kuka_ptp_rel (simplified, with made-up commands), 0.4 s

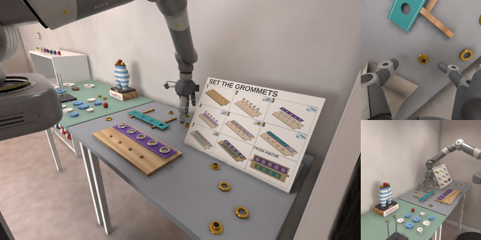R joints 14 64 37 80 -60 60 -19, 693 108 69, 0 0 -100, 77 63 0, 88, tips 0 -63 176, 30 125 157, 0 49 178, -30 125 157. Torso joints 863. Camera 108 -553 435, 59 70 -41, 77 -64 1

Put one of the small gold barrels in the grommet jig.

PTP_REL {A1 0.09, A2 0.67, A3 0.26, A4 -0.64, A5 -0.76, A6 -0.06, A7 -4.81}
GRIP(57.1)
SET_thumb({thumb_x 0.0, thumb_y 9.7, thumb_z -0.9})
SET_middle({middle_x 0.0, middle_y -14.5, middle_z -15.2})
